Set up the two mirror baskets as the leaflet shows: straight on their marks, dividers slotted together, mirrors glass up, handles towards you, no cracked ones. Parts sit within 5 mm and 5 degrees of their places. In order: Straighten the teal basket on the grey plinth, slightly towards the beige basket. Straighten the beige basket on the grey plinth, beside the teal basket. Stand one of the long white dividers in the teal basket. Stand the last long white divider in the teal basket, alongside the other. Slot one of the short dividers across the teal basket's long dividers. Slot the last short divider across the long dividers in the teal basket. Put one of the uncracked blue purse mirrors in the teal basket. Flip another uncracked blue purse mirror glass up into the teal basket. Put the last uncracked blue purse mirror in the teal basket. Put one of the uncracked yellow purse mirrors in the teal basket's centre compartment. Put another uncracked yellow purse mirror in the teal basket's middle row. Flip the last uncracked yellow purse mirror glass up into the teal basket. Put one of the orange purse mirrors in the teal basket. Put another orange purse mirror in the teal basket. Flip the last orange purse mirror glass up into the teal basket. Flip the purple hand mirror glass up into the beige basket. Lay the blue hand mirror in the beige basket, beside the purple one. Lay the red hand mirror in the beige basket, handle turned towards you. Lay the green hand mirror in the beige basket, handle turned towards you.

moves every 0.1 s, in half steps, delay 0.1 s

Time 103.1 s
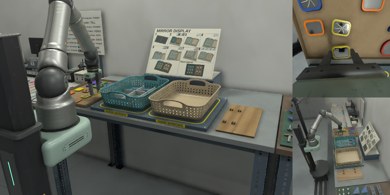C519 R424609607500600500540500592059e410488545

R571424479498504501500
R574428479500504500500
R582450478500504500500
R595474474500504500500e528492485
R599494473500504500500
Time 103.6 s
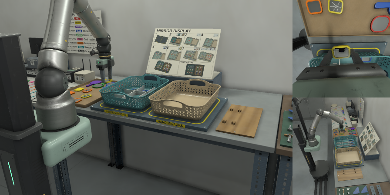C519 R448591600500600500544500590059e420479533

R599506473500504500500
R602518471500506500500
R599526470
R596532473499504498500
R587538474499504498500
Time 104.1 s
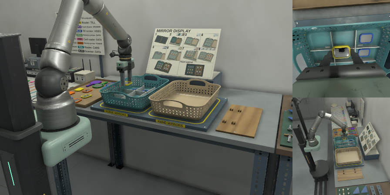C519 R473596592499600500547500588059e430481534

R554548483
R521550495502502499500
R503532500
hold
hold
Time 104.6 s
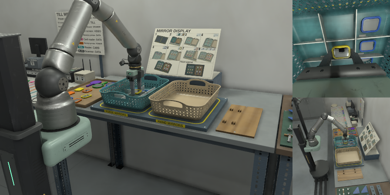C519 R483606590500600500549500587059e439487538

hold
R500522500e501512514
R500544500
R500542500
R500528500
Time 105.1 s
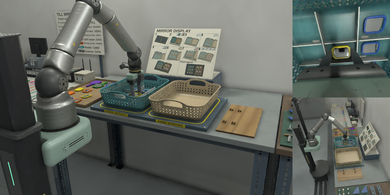C519 R483612590500600500549500587059e439490541

R500514500
R500504500500500500510
R499502498500500500506
hold
hold
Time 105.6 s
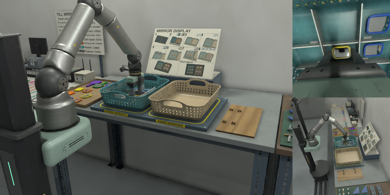C519 R483615589500600500549500587065e441491542

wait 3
R498466501
R492432503500500500507
R463428507
R432440515
R411450520498498501500
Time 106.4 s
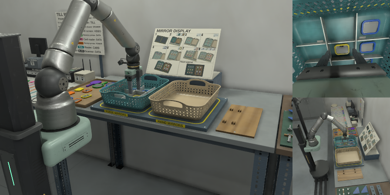C519 R479603590500600500549500587072e436485537

R405456519
R401464520
R398472522e446482487
R398488522e449490495
R396504520500498500500e457496502
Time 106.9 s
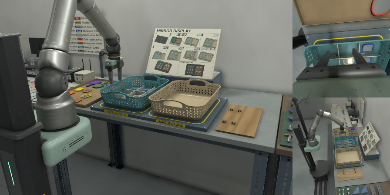C519 R450592597500600500548500588072e419478531

R396514520e459502508
R395520522
R398524522
R398524522
R398524522
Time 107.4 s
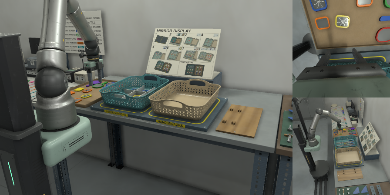C519 R424596602500600500547500588072e409479534

R398522522500498500500
R398522522
R396522520
R396524520e447526519
R396524520e445528520
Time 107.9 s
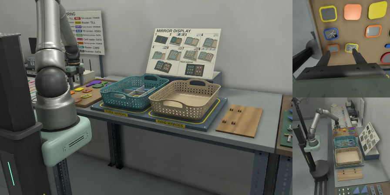C519 R395602608500600500547500588072e397484540

R398524522501498502500e450530519
R404524520e451534518
R431534513
R463542507
R488528504
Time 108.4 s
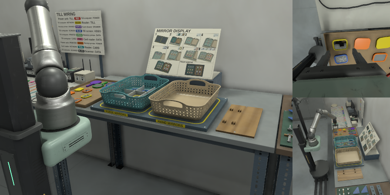C519 R369610613500600500546500589072e383493545

R496508501
hold
hold
hold
R500512500
